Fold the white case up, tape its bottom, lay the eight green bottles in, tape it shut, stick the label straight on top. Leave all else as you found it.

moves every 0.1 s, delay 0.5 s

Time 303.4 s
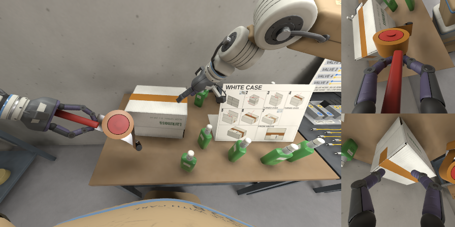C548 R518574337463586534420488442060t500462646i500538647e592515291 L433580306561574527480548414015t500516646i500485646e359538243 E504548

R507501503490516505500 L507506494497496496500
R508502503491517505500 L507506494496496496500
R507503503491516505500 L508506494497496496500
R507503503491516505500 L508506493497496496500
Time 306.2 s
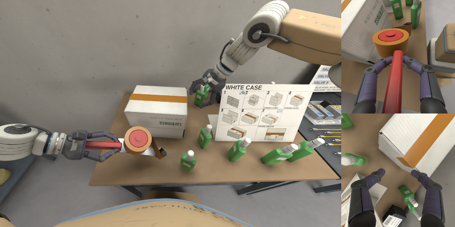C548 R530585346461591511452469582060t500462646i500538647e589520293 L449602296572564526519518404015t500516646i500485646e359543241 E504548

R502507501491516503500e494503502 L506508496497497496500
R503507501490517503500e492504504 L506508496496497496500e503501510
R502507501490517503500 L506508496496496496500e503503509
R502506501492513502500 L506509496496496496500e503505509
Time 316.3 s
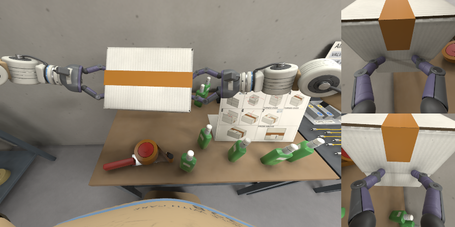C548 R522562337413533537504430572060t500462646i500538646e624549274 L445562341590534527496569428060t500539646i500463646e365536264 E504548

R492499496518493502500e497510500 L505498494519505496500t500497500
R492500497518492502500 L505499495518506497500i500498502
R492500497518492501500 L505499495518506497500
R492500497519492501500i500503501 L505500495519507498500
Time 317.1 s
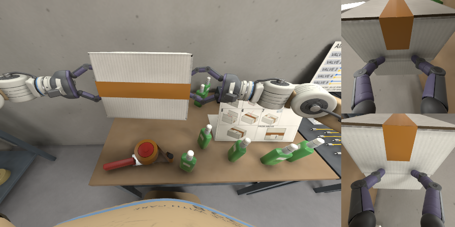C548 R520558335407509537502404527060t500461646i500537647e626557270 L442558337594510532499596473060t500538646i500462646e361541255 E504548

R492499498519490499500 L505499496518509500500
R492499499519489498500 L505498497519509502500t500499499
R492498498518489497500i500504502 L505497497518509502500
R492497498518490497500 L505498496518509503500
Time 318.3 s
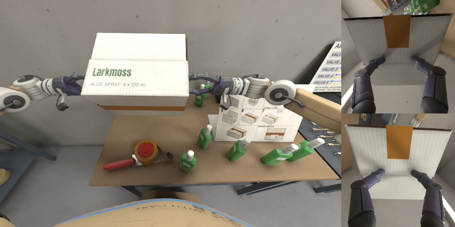C548 R516558335400499499501412452060t500462646i500538646e615554280 L439558333600499503500588548058t500538646i500463646e366544267 E504548

R493501500509495495500 L506502500509504506500
R493501499510495495500 L506502499509504506500
R493502498510495495500i500504502 L507502499509504506500
R493501499510495495500 L507502499509504506500t500502501
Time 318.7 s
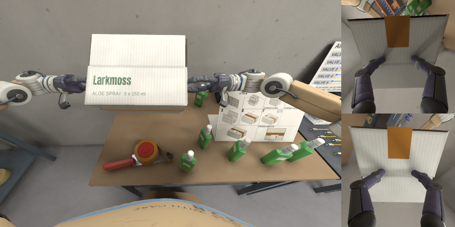C548 R516560335401504491502420440060t500462646i500538646e612550284 L439560334600504496499580561059t500538646i500463646e368542270 E504548

R493501499508496496500 L507502500508503506500
R493499498504498497500 Li500497501
Li500496501
R494498496501500499500 Lt500501500
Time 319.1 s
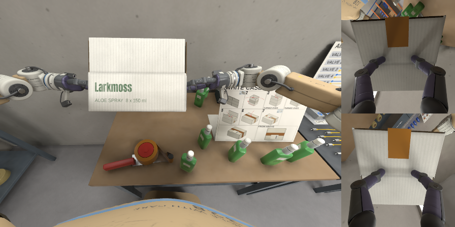C548 R515562336402511485502429430060t500462646i500538646e608545287 L438561334599510491499571570059t500538646i500463647e370539273 E504548

hold
Li500495502
R494498497502499499500 L508498498502500502500
R493500498505498497500 L508500499505502504500
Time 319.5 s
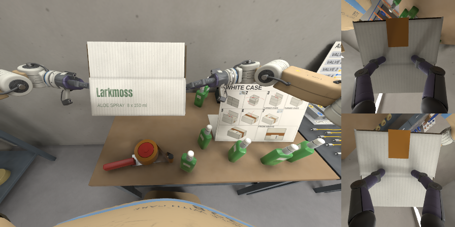C548 R515563337403516482503433425060t500462646i500538647e606542289 L438563334598515489498566575059t500539647i500463646e371536275 E504548

R493501499508496496500 L507501499508503505500t500502500i500495502
R492502499509496495500 L507502500509503506500
R492501499510496495500 L507502499509502506500
R492501499510496495500 L507502499509502507500t500502500
R492502499510497494500 L508503499509502507500
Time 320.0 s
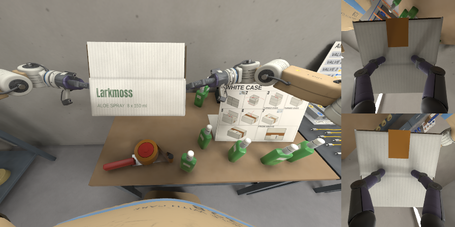C548 R515563337403517482503435424060t500462646i500538647e605541289 L438563334598516489498565576059t500538646i500463646e371535275 E504548

R492505499510497494500t500499501 L508506500509502506500
R492508500510497494500 L508508501509501505500
R492510500510497494500 L507509501509500505500
R492509500510497494500t500498500 L507509501509500505500
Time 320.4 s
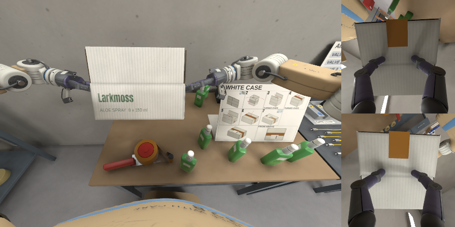C548 R515565338406525479504445417060t500462646i500538647e601536291 L438564335596524487497555584060t500538646i500462647e372530276 E504548

R492509500510498494500 L508510501510500505500
R493509500510498494500 L508510501510500505500
R493509500509498494500 L508509501509500504500
R493510500510499494500 L508510502509500504500e502501503
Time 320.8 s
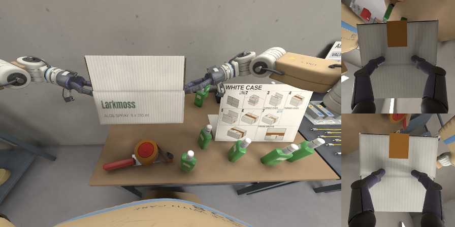C548 R514568339409535478505456410060t500462646i500538647e597532292 L437568336594533488496543590061t500538646i500461647e374527278 E504548

R493509500510499494500 L508510502509500505500i500497501e502501503
R493509500509499494500 L508510501509500505500e502498502
R493509500510499494500 L509509502510500505500e502498502
R494510500510500495500 L509510502509500505500i500498501e502502503
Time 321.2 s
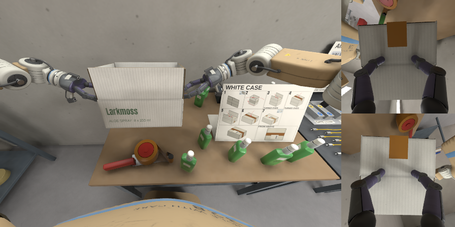C548 R514573341413545480506469405060t500461646i500538647e594529293 L437573337592539491496531595061t500539646i500461647e375525278 E504548

R493509500510500495500 L509509502509500505500e500504502
R493509500510500495500 L508509501509499504500
R493509499510500494500 L508510501510499504500i500498502
R493516501509500492500i500504501 L508516503508500505500t500501501
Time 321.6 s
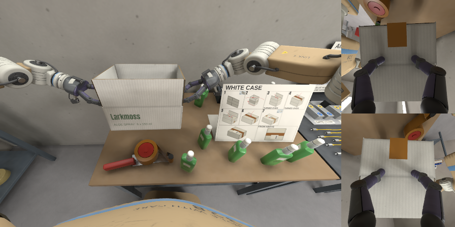C548 R514578342418555484506481402060t500461646i500538647e593526293 L437578338589545496495519598061t500539646i500461646e375525278 E504548

R493530505506500487500 L509531507505500506500e508516514
R493544508503500483500 L509545510501499507500e512525521
R491548507501500482500 L508550508500499507500i500499501e515526520
R491545503501501482500 L509546505500499507500t500501500
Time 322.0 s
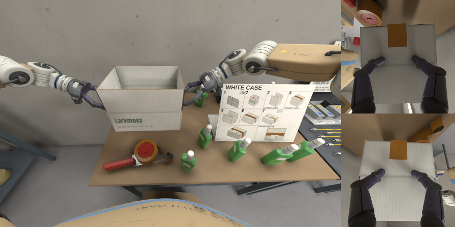C548 R514583344423563492506494400060t500461646i500538647e592523293 L437583340586550501495506600062t500539646i500461646e374526277 E504548

R492541499502501483500e458522506 L509541502500499507500
R493533498502500486500 L509533501501500506500
R494525497501500491500 L508525499501499504500
R494519497501500495500 L508519499501499503500
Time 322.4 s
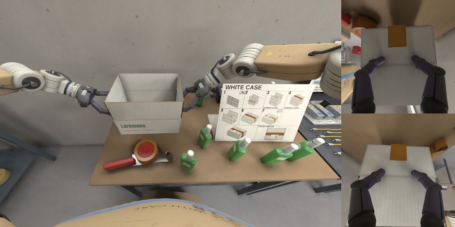C548 R514598348438578496506499400060t500462646i500538647e579525296 L438598344581558504495500600061t500539646i500461647e378533283 E504548

R495514496i500502500 L508513499i500500501
R496511496t500504499i500495499 L508510499i500501500
R496506497t500513498i500482497
Rt500521496i500470494 Lt500499500
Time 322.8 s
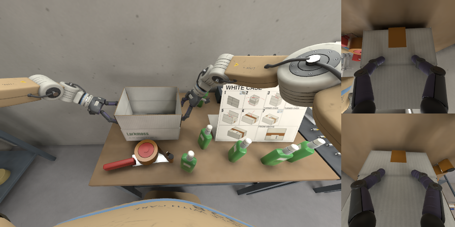C548 R514614349457590497506499400061t500461646i500539647e565531297 L438615345575566503495500600062t500539646i500461647e382538288 E504548

Rt500519496i500470493 L507500499500500499500
Rt500505499i500486497
Rt500483504i500518504 L507499496t500495500i500506500
Rt500481504i500527506 Lt500486499i500518497
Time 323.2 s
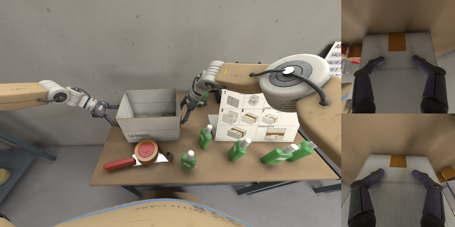C548 R514619349460592498506500400062t500461646i500540646e563535297 L438620345574567504495500600062t500539646i500461647e383540289 E504548

Rt500484502i500527504 Lt500478496i500529492
Rt500489501i500524502 Lt500479495i500528492
Rt500491500i500517500 Lt500490498i500513497
R498499496t500486500i500518499 L504498498t500501501i500497502
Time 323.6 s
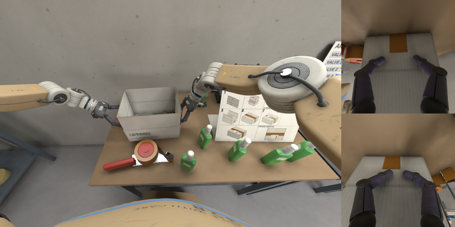C548 R513620349460592497506500400023t500478643i500518642e563535297 L438620346574567506493499600064t500542646i500462647e382541288 E504548

R502498496t500484499i500515498 L499498497t500512504i500485505
R507496497t500485499 L493496497t500522505i500473506
R513491499t500503500i500496500 L485491498t500524503i500470504
R516484499t500525499i500467500 L479483498
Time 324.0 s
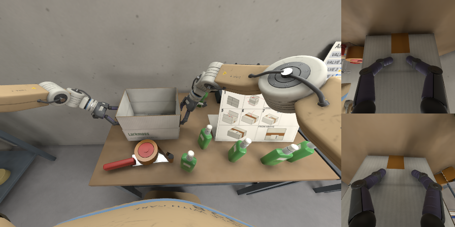C548 R513620349460592498505500400068t500461646i500545647e563534297 L439620345574567505493500600015t500520641i500488640e383541288 E504548

R517471499t500505501i500496501 L477471497
R516464498i500499500 L481460493e492482489
R513468497t500491500i500506499 L495449484e484479483
R509478497 L510445474e482476476
